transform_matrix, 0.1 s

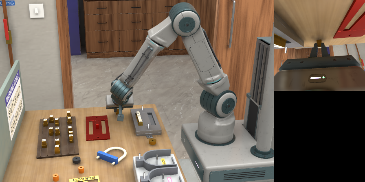R 444 -168 28, 1 -71 -70, 100 1 0, 12. Base. Camera 578 1313 737, -13 -91 -39, -99 14 0
matrix: -0.006 1.000 0.009 0.444 0.703 0.011 -0.712 -0.168 -0.712 0.002 -0.703 0.028; gripper: 0.012
base: 0.000 0.000 0.000

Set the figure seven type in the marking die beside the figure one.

matrix: -0.006 1.000 0.009 0.444 0.703 0.011 -0.711 -0.168 -0.711 0.002 -0.703 0.027; gripper: 0.027
